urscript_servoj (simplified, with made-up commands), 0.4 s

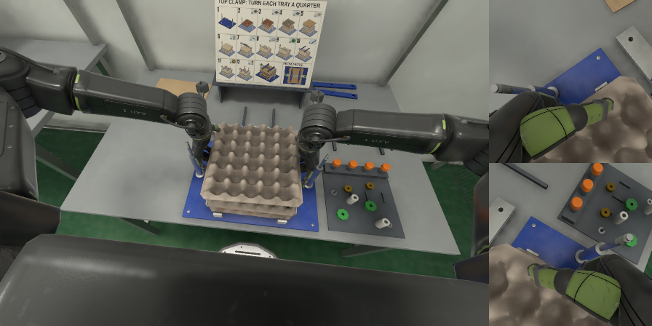R joints 79 37 -98 115 -114 84 -3, 428 -102 896, 19 53 -82, 0 -84 -54, 20, tips 80 53 99, 21 85 126, 4 91 125, -12 90 122, -69 94 97. L joints 94 40 -117 113 -106 64 -10, 437 118 890, 13 -61 -78, -7 -79 61, 22, tips 82 -54 97, 21 -91 125, 4 -91 125, -13 -90 122, -52 -84 106. Torso joints 459. Base. Camera 91 7 1412, 50 5 -86, 10 -99 0
right: servoj([1.3792, 0.6519, -1.7068, 2.0005, -1.9873, 1.4580, -0.0593])
right: rq_move(202)
right: set_thumb([0.080, 0.053, 0.099])
right: set_index([0.021, 0.085, 0.126])
right: set_middle([0.004, 0.091, 0.125])
right: set_ring([-0.012, 0.090, 0.122])
right: set_little([-0.069, 0.094, 0.097])
left: servoj([1.6334, 0.6915, -2.0373, 1.9776, -1.8581, 1.1092, -0.1749])
left: rq_move(197)
left: set_thumb([0.082, -0.054, 0.097])
left: set_index([0.021, -0.091, 0.125])
left: set_middle([0.004, -0.091, 0.125])
left: set_ring([-0.013, -0.090, 0.122])
left: set_little([-0.052, -0.084, 0.106])
set_torso([0.459])
set_base([0.000, 0.000, 0.0000])

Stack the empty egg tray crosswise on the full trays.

right: servoj([1.3608, 0.6479, -1.7175, 1.9873, -2.0080, 1.4427, -0.0595])
right: rq_move(186)
right: set_thumb([0.081, 0.053, 0.099])
right: set_index([0.022, 0.095, 0.124])
right: set_middle([0.004, 0.090, 0.126])
right: set_ring([-0.012, 0.089, 0.122])
left: servoj([1.6115, 0.6845, -2.0451, 1.9702, -1.8908, 1.0960, -0.1592])
left: rq_move(200)
left: set_thumb([0.083, -0.054, 0.097])
left: set_little([-0.052, -0.083, 0.107])
